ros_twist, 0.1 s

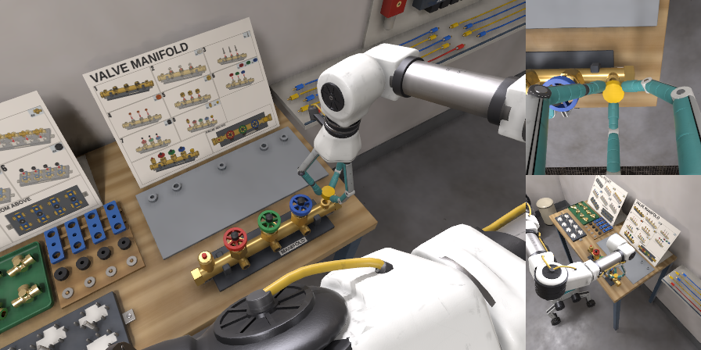R 366 -472 103, 0 0 -100, -40 -92 0, 23, tips 0 -18 199, 15 10 199, -16 9 199. Base. Camera 10 -193 769, 55 -20 -81, -38 -92 -3

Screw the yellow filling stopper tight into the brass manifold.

twist: {linear: {x: 0.004, y: 0.004, z: -0.022}, angular: {x: 0.00, y: 0.00, z: 0.00}}
gripper: {position: 0.008}
thumb: {thumb_x: 0.000, thumb_y: 0.000, thumb_z: 0.000}
index: {index_x: 0.000, index_y: 0.000, index_z: 0.000}
middle: {middle_x: 0.000, middle_y: 0.000, middle_z: 0.000}
cmd_vel: {linear: {x: 0.000, y: 0.000}, angular: {z: 0.00}}
